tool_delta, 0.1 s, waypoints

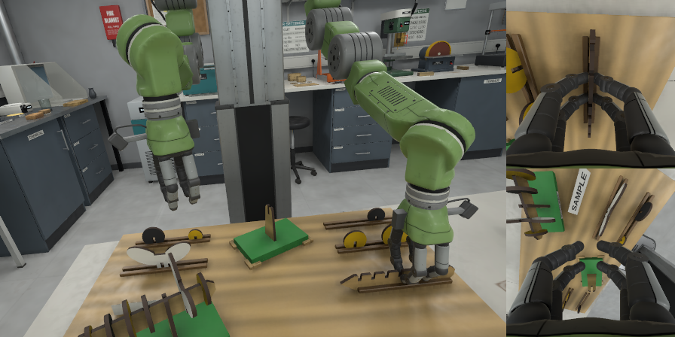R -153 242 469, 0 100 0, -48 1 88, 18, tips 18 -17 147, 18 17 147, -18 17 147, -18 -17 147. L 263 400 411, 0 100 0, 7 0 -100, 0, tips 18 8 146, 18 -8 146, -18 -8 147, -18 8 146. Base. Camera 442, -3 39 92, 100 8 0

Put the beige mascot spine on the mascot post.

R500500500500500500499i500500500m500500500r500500500 L498500494500500500500t500474485i500538474m500536475r500465476 B500500500
